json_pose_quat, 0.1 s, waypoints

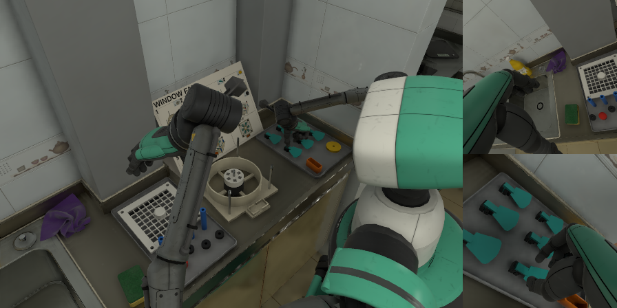R 403 -484 836, 1 1 -100, -30 -95 -1, 12, tips 15 27 125, 15 66 126, 6 43 74, -10 40 66, -22 39 60. L 423 172 1247, 0 0 -100, -100 0 0, 96, tips 15 12 123, 21 -106 124, 4 -106 125, -13 -107 122, -28 -104 102. Base. Camera 110 507 1719, 36 -63 -69, -87 -49 1
{"right": {"position": [0.403, -0.484, 0.836], "rotation": [0.005, -0.988, 0.153, -0.002], "gripper": 0.012, "thumb": [0.015, 0.027, 0.125], "index": [0.015, 0.066, 0.126], "middle": [0.006, 0.043, 0.074], "ring": [-0.010, 0.040, 0.066], "little": [-0.022, 0.039, 0.060]}, "left": {"position": [0.423, 0.172, 1.247], "rotation": [0.000, 0.707, -0.707, 0.001], "gripper": 0.096, "thumb": [0.015, 0.012, 0.123], "index": [0.021, -0.106, 0.124], "middle": [0.004, -0.106, 0.125], "ring": [-0.013, -0.107, 0.122], "little": [-0.028, -0.104, 0.102]}, "base": [0.000, 0.000, 0.000]}

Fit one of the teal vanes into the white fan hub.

{"right": {"position": [0.412, -0.486, 0.828], "rotation": [0.005, -0.989, 0.150, -0.002], "little": [-0.021, 0.039, 0.058]}, "left": {"rotation": [0.000, 0.707, -0.707, 0.000]}}
